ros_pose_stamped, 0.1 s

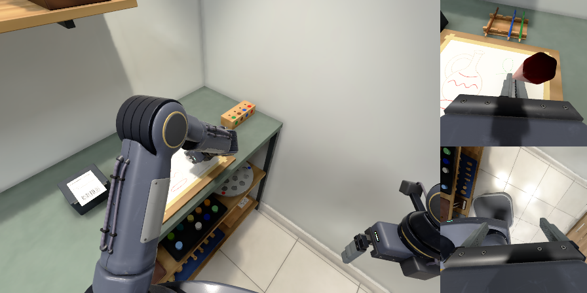R 241 -271 165, 0 0 -100, 0 -100 0, 110. L 564 247 45, 29 71 -64, 92 -38 0, 6. Base. Camera 51 16 626, 69 14 -71, 20 -98 0
right_pose: {position: {x: 0.2407, y: -0.2712, z: 0.1653}, orientation: {x: -1.000, y: 0.000, z: 0.001, w: 0.000}}
right_gripper: {position: 0.1100}
left_pose: {position: {x: 0.5642, y: 0.2469, z: 0.0449}, orientation: {x: -0.754, y: -0.503, z: -0.351, w: 0.236}}
left_gripper: {position: 0.0060}
base: {forward: 0.0000, left: 0.0000, turn_left: 0.000}

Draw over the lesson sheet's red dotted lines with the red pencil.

right_pose: {position: {x: 0.2408, y: -0.2711, z: 0.1652}, orientation: {x: -1.000, y: 0.000, z: 0.001, w: 0.000}}
left_pose: {position: {x: 0.5680, y: 0.2523, z: 0.0432}, orientation: {x: -0.754, y: -0.503, z: -0.352, w: 0.235}}
left_gripper: {position: 0.0005}
base: {forward: 0.0000, left: 0.0001, turn_left: 0.000}
